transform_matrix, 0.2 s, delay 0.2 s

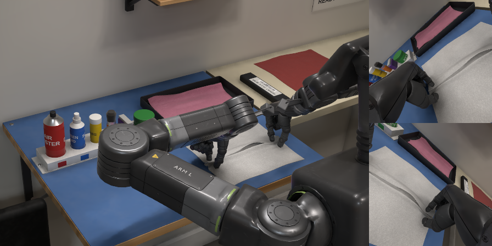R 506 -164 16, 1 2 -100, 100 3 1, 11, tips 14 21 125, 17 49 125, 6 44 74, -10 40 66, -22 39 59. L 509 41 16, 1 -1 -100, -100 4 -1, 11, tips 15 -24 124, 16 -57 127, 6 -43 74, -10 -40 66, -21 -39 60. Base. Camera -438 806 880, 69 -49 -53, -55 -83 5
right matrix: -0.027 1.000 0.010 0.506 0.999 0.027 0.017 -0.164 0.017 0.011 -1.000 0.016; gripper: 0.011; thumb: 0.014 0.021 0.125; index: 0.017 0.049 0.125; middle: 0.006 0.044 0.074; ring: -0.010 0.040 0.066; little: -0.022 0.039 0.059
left matrix: -0.037 -0.999 0.014 0.509 -0.999 0.036 -0.015 0.041 0.014 -0.014 -1.000 0.016; gripper: 0.011; thumb: 0.015 -0.024 0.124; index: 0.016 -0.057 0.127; middle: 0.006 -0.043 0.074; ring: -0.010 -0.040 0.066; little: -0.021 -0.039 0.060
base: 0.000 0.000 0.000

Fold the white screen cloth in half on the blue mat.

right matrix: -0.026 1.000 0.013 0.506 1.000 0.026 0.016 -0.164 0.016 0.013 -1.000 0.013; gripper: 0.000; thumb: 0.016 0.040 0.121; index: 0.019 0.037 0.120; middle: 0.006 0.044 0.072; ring: -0.010 0.040 0.064; little: -0.021 0.039 0.057
left matrix: -0.038 -0.999 0.009 0.508 -0.999 0.038 -0.013 0.041 0.013 -0.009 -1.000 0.014; gripper: 0.000; thumb: 0.016 -0.044 0.120; index: 0.020 -0.036 0.119; middle: 0.006 -0.043 0.072; ring: -0.010 -0.040 0.064; little: -0.021 -0.039 0.058
